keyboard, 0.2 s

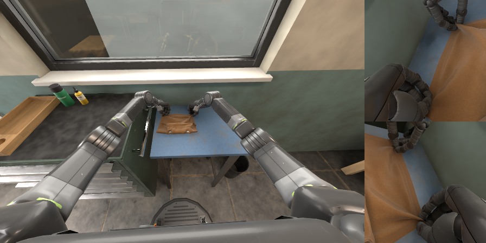R 73 588 569, 0 100 1, -68 -1 73, 0, tips 18 42 122, 21 60 124, 4 49 125, -13 52 122, -28 53 110. L -115 589 573, 1 100 1, -69 1 -73, 0, tips 17 -48 120, 21 -59 124, 5 -44 123, -13 -50 121, -27 -52 109. Base. Head -3 49. Camera 600, 0 76 65, 100 0 0

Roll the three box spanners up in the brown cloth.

R> a1 L> d2
